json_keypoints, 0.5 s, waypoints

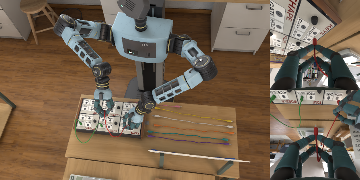R 555 -61 271, 64 12 -76, -17 99 1, 2, tips 19 -6 131, 19 12 131, -19 5 131, -19 -6 131. L 538 40 121, 39 -44 -81, 74 67 -1, 0, tips 19 7 131, 19 -9 132, -19 -5 130, -19 6 130. Base. Camera 965 296 1383, -45 -19 -87, -26 96 -8
{"right": {"points": [478.2, -75.4, 362.1, 557.0, -71.9, 271.1, 553.3, -50.6, 271.2], "thumb": [18.8, -6.1, 130.9], "index": [18.6, 11.7, 131.1], "middle": [-18.6, 5.0, 130.5], "ring": [-18.6, -6.3, 130.5]}, "left": {"points": [491.0, 92.4, 218.5, 545.5, 46.7, 121.3, 530.5, 33.0, 121.5], "thumb": [18.8, 7.0, 131.2], "index": [18.6, -9.4, 131.5], "middle": [-18.6, -4.9, 130.3], "ring": [-18.6, 6.4, 130.2]}, "base": [0.0, 0.0, 0.000]}

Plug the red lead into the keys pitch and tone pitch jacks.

{"right": {"points": [479.0, -72.5, 303.0, 555.4, -91.6, 211.9, 557.9, -71.7, 212.1], "thumb": [18.7, 2.5, 127.1], "index": [18.6, -2.4, 125.2], "middle": [-18.6, -6.5, 124.5], "ring": [-18.6, 4.9, 125.4]}, "left": {"points": [490.1, 92.2, 214.7, 544.9, 46.6, 117.6, 529.8, 32.7, 117.8], "thumb": [18.7, -2.9, 126.5], "index": [18.6, 5.7, 123.9], "middle": [-18.6, 6.8, 124.4], "ring": [-18.6, -4.7, 125.1]}}
